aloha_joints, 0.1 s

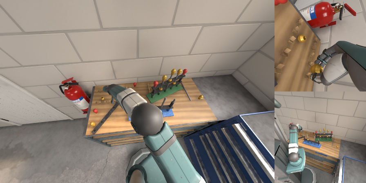R joints -89 52 75 7 -44, 85 742 113, 42 27 -86, -54 84 0, 23, tips 15 25 124, 24 62 125, 6 63 125. Torso joints 651. Base. Head 53 54. Camera -17 232 763, 35 47 -81, 80 -60 0
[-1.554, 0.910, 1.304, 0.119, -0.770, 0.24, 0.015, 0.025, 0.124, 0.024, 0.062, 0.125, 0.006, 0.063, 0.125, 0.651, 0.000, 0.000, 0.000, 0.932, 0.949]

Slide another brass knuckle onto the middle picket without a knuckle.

[-1.509, 0.759, 1.510, 0.071, -0.767, 0.09, 0.016, 0.038, 0.121, 0.023, 0.056, 0.123, 0.006, 0.056, 0.123, 0.651, 0.000, 0.000, 0.000, 0.931, 0.949]
